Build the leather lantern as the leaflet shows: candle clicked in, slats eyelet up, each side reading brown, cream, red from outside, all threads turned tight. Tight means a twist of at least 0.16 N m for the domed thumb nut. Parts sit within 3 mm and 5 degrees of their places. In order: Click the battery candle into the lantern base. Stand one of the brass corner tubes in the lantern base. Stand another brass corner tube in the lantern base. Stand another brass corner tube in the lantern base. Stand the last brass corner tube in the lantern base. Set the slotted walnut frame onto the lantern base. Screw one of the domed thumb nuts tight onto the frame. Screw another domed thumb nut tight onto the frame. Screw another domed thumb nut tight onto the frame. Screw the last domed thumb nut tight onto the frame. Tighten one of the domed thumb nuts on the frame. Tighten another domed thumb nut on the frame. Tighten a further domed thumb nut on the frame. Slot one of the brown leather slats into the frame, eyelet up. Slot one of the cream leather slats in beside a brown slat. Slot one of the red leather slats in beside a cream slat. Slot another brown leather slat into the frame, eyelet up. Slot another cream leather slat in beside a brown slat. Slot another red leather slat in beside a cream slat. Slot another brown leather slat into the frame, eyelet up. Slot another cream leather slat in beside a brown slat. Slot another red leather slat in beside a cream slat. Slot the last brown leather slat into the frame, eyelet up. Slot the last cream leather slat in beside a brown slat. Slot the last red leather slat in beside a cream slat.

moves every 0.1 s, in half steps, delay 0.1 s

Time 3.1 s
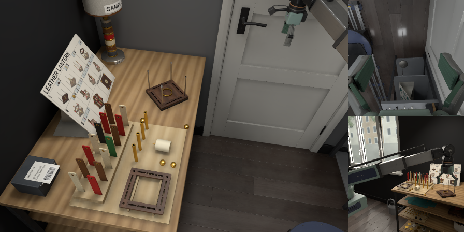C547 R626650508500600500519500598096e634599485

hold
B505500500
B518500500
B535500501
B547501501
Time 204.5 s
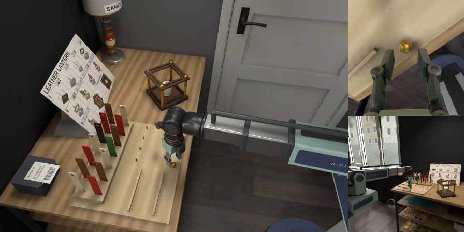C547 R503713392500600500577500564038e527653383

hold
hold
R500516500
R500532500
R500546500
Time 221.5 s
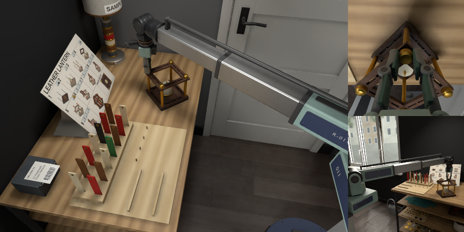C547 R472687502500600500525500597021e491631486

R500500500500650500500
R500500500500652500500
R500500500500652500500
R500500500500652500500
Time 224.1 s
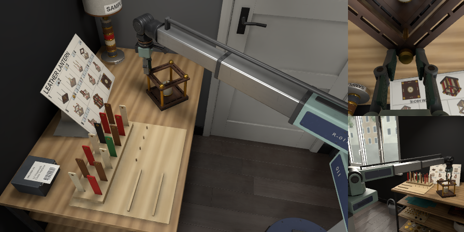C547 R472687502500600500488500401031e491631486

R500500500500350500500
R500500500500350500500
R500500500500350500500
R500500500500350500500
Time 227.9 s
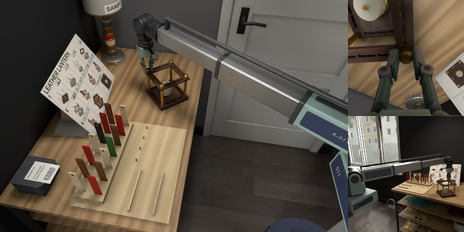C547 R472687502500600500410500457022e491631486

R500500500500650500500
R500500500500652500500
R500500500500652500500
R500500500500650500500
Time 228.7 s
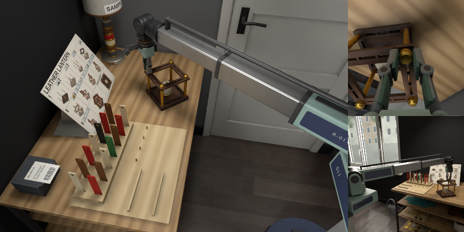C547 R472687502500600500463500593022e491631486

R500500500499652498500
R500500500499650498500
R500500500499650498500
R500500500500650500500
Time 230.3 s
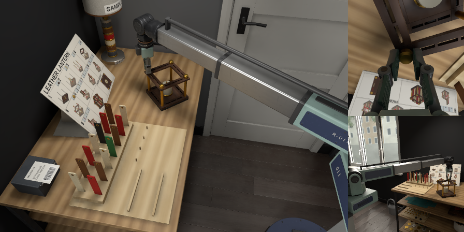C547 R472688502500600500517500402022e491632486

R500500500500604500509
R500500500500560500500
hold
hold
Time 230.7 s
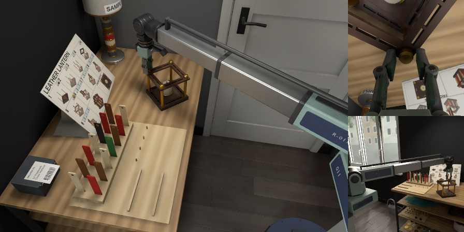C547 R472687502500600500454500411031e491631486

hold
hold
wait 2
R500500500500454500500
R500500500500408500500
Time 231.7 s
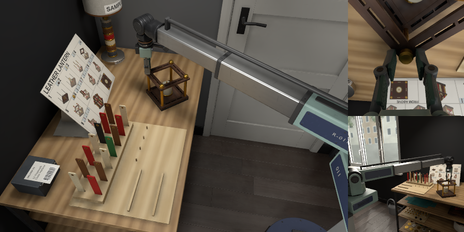C547 R472688502500600500508500400031e491632486

R500500500500348500500
R500500500500350500500
R500500500500350500500
R500500500500350500500
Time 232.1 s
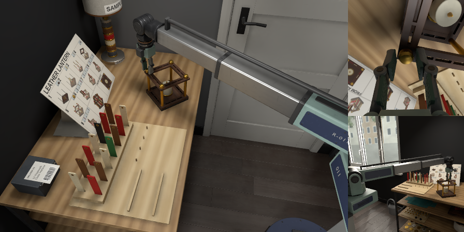C547 R472688502500600500579500439031e491632486

R500500500500348500500
R500500500500348500500
R500500500500348500500
R500500500500350500500
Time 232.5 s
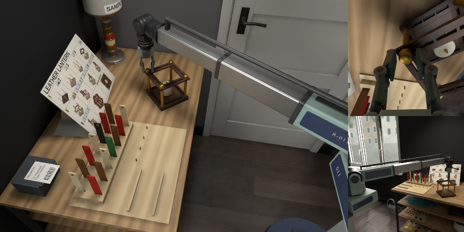C547 R472688502500600500598500518031e491632485

R500500500500350500500
R500500500500350500500
R500500500500348500500
R500500500500348500500
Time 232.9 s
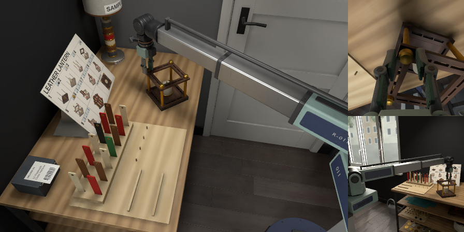C547 R472688502500600500553500585031e491632486

R500500500500348500500
R500500500500350500500
R500500500500350500500
R500500500500350500500
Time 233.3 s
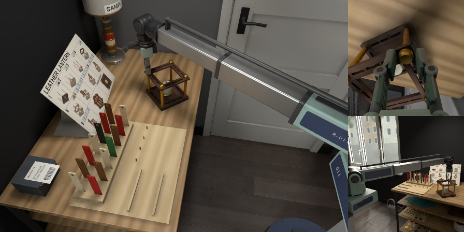C547 R472688502500600500472500596031e491632486

R500500500500350500500
R500500500500348500500
R500500500500348500500
R500500500500348500500
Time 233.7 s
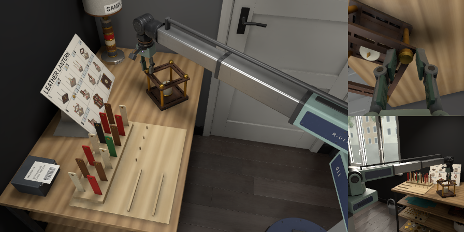C547 R472688502500600500410500544031e491632486

R500500500500350500500
R500500500500358500500
R500500500500396500500
R500500500500440500500
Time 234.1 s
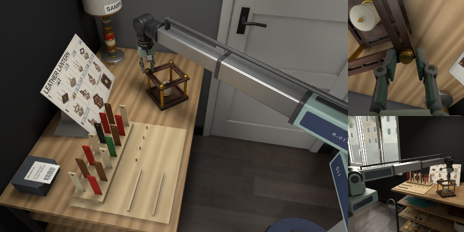C547 R472688502500600500407500464031e491632486

hold
R500500500500492500481
hold
hold
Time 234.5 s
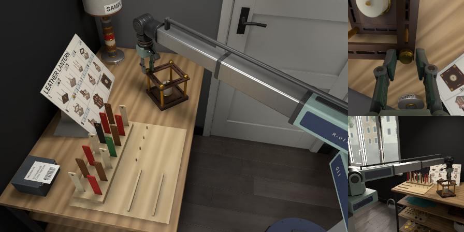C547 R472688502500600500419500441031e491632486

hold
hold
hold
R500500500500548500500
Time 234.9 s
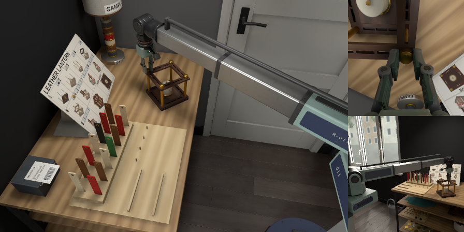C547 R472688502500600500420500441022e491631486

R500500500500594500500
R500500500500632500500
R500500500500644500500
R500500500500648500500
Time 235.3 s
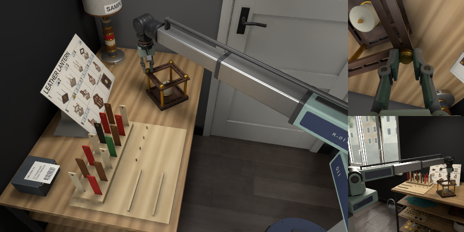C547 R472688502500600500400500495022e491632486

R500500500500650500500
R500500500500652500500
R500500500500652500500
R500500500500652500500
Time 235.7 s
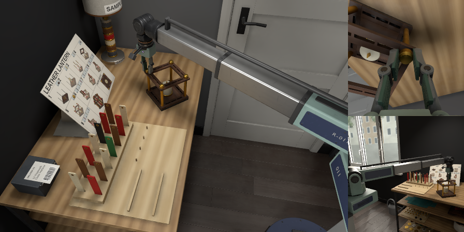C547 R472688502500600500422500563022e491632486

R500500500500650500500
R500500500500650500500
R500500500499650498500
R500500500499652498500
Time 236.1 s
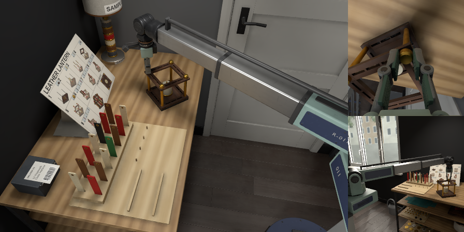C547 R472688502500600500494500600022e491632486

R500500500499652498500
R500500500499652498500
R500500500500652500500
R500500500500650500500
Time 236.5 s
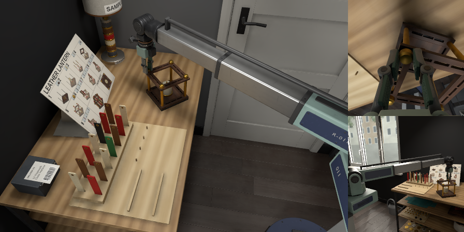C547 R472688502500600500577500564022e491632486

R500500500500650500500
R500500500500650500500
R500500500500652500500
R500500500500652500500
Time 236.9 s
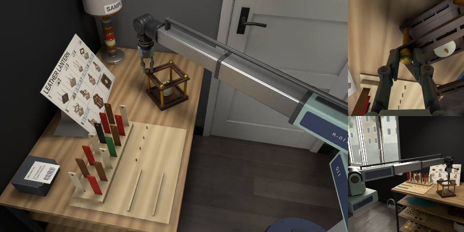C547 R472688502500600500600500496022e491632486

R500500500499652498500
R500500500499652498500
R500500500499650498500
R500500500499650498500
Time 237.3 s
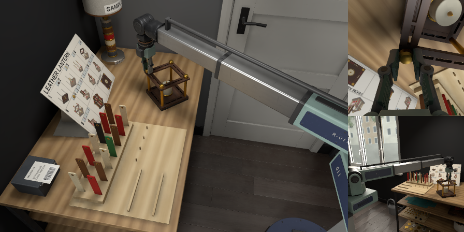C547 R472688502500600500556500417022e491632486

R500500500499650498500
R500500500499652498500
R500500500500644500510
R500500500500606500509
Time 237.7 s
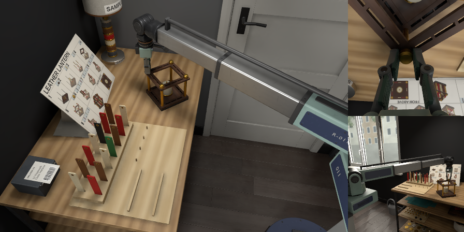C547 R472688502500600500486500401022e491632486

hold
hold
hold
hold
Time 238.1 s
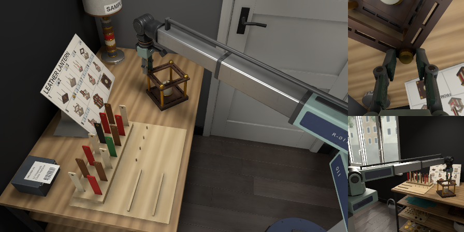C547 R472688502500600500453500412032e491632486

hold
hold
hold
hold
R500500500500458500500
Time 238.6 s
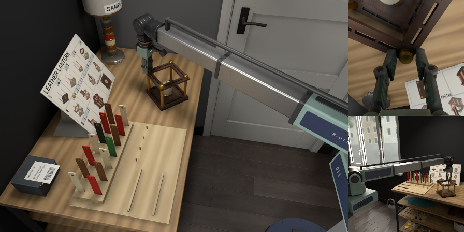C547 R472688502500600500453500412031e491632486

R500500500500414500500
R500500500500378500500
R500500500500366500500
R500500500500362500500
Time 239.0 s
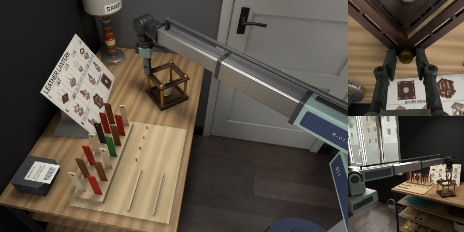C547 R472688502500600500495500400031e491632486

R500500500500362500500
R500500500500360500500
R500500500500360500500
R500500500500360500500
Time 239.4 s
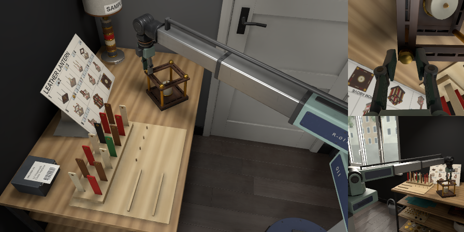C547 R472688502500600500573500431031e491632486

R500500500500360500500
R500500500500360500500
R500500500500360500500
R500500500500360500500
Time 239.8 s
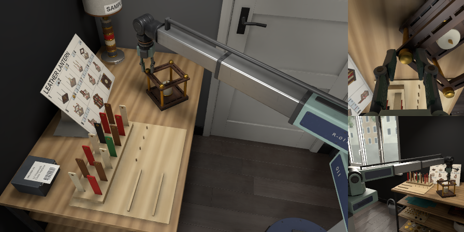C547 R472688502500600500600500492031e491632486

R500500500500360500500
R500500500500360500500
R500500500500360500500
R500500500500360500500
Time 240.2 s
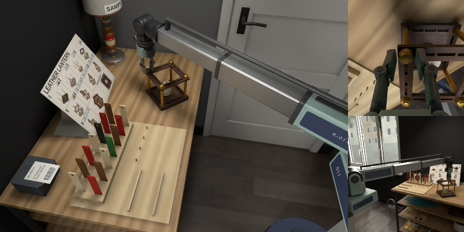C547 R472688502500600500577500564031e491632486

R500500500500360500500
R500500500500360500500
R500500500500360500500
R500500500500360500500
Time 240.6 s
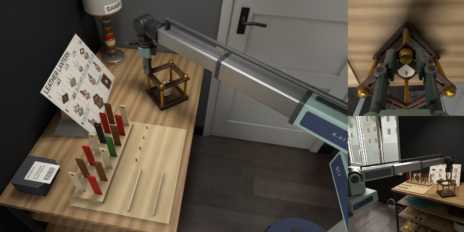C547 R472688502500600500510500599031e491632486

R500500500500360500500
R500500500500360500500
R500500500500360500500
R500500500500360500500
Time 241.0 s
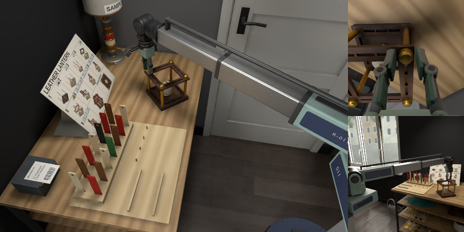C547 R472688502500600500438500578031e491632486

R500500500500368500500
R500500500500404500500
R500500500500446500500
R500500500500478500500
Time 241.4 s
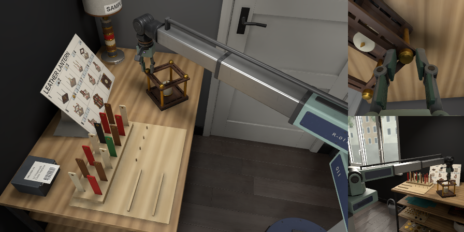C547 R472688502500600500402500521031e491632486

R500500500500494500481
hold
hold
hold
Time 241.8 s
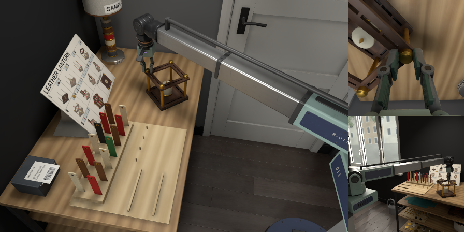C547 R472688502500600500402500518022e491632486

hold
hold
R500500500500546500500
R500500500500592500500
R500500500500630500500
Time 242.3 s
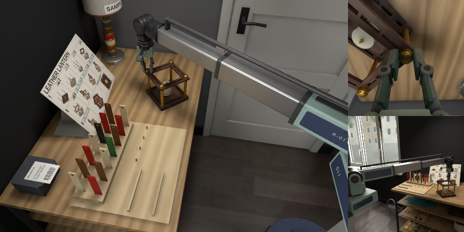C547 R472688502500600500402500522022e491632486

R500500500500644500500
R500500500500648500500
R500500500500650500500
R500500500500650500500
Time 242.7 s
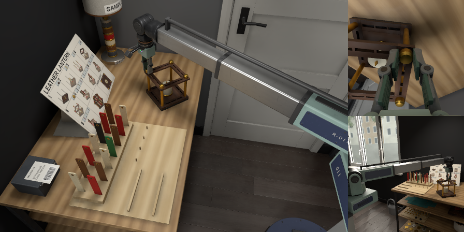C547 R472688502500600500443500582022e491632486

R500500500500650500500
R500500500500650500500
R500500500499650498500
R500500500499650498500
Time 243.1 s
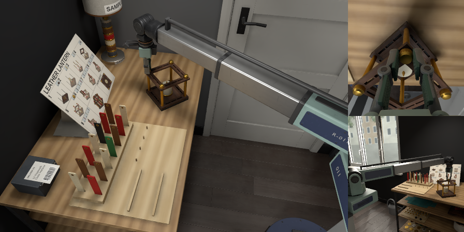C547 R472688502500600500532500595022e491632486

R500500500499642498500
R500500500500604500500
R500500500500560500500
hold
